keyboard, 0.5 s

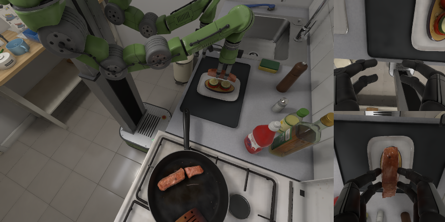R 220 562 536, -2 100 -1, 34 1 94, 33, tips 18 -24 146, 18 25 146, -18 24 146, -18 -24 146. L 150 591 728, 0 100 0, -35 0 -94, 48, tips 19 32 131, 18 -32 131, -18 -32 131, -18 31 131. Base. Camera 681, -8 86 51, 100 9 0

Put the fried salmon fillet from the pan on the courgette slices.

R> d1 f22 w4 e1 x14
